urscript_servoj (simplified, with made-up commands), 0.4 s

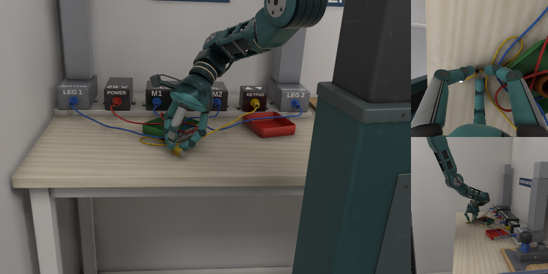R joints -19 16 54 48 -98 39, 347 230 803, -5 34 -94, 84 -49 -22, 23, tips 0 -20 152, 17 10 153, -17 10 153. Torso joints 814. Base. Camera -548 377 1189, 90 -22 -38, -22 -97 4
servoj([-0.3320, 0.2724, 0.9357, 0.8333, -1.7050, 0.6774])
rq_move(216)
set_thumb([0.000, -0.020, 0.152])
set_index([0.017, 0.010, 0.153])
set_middle([-0.017, 0.010, 0.153])
set_torso([0.814])
set_base([0.000, 0.000, 0.0000])

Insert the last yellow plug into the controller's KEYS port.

servoj([-0.4510, 0.2350, 1.0527, 0.7415, -1.6425, 0.8432])
set_thumb([0.000, -0.020, 0.153])
set_index([0.016, 0.010, 0.152])
set_base([0.000, 0.000, -0.0002])
